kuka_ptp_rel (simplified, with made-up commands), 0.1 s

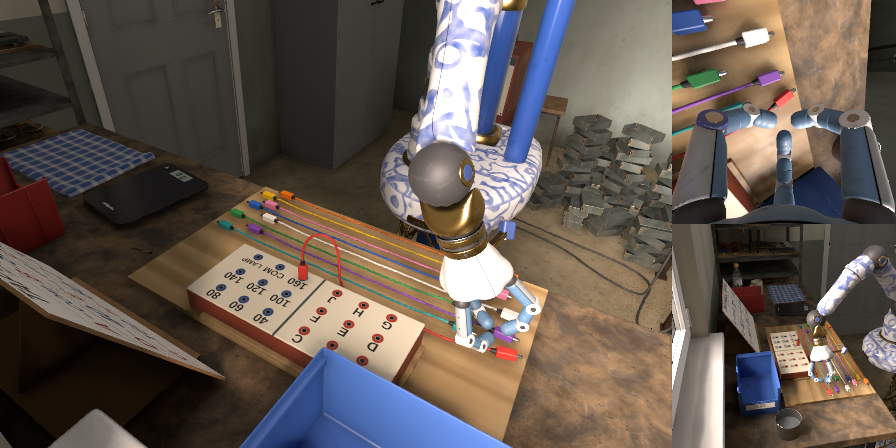R joints -17 36 0 99 37 48 -54, 503 254 58, -8 45 -89, 71 65 26, 18, tips 0 -17 132, 15 9 133, -14 8 133. Torso joints 575. Base. Camera 968 263 521, -71 -41 -58, -52 85 3

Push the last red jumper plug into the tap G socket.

PTP_REL {A1 1.95, A2 0.17, A3 1.15, A4 0.90, A5 2.89, A6 0.01, A7 -1.26}
GRIP(16.7)
